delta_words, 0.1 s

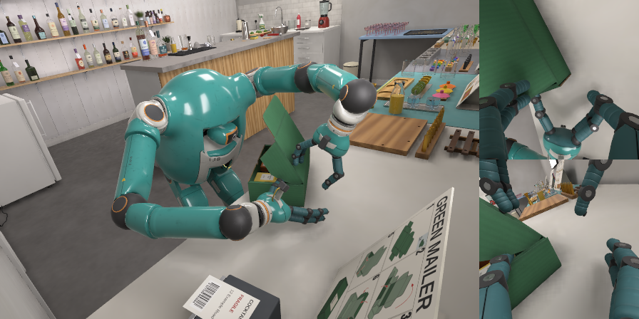R 113 465 627, 71 26 66, 59 28 -75, 126, tips 0 -74 146, 12 74 146, -12 74 147. L 151 404 651, -34 91 25, 58 41 -70, 80, tips 0 49 145, 12 -48 146, -12 -49 146. Base. Camera 1326, -5 47 88, 99 11 0

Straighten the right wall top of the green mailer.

R right 4 down 3 near 9 cw 2 close 11t500533507i500500500m500500499 L left 8 down 9 near 3 tipright 1 open 8t500500500i500500500m500484499 B499499502
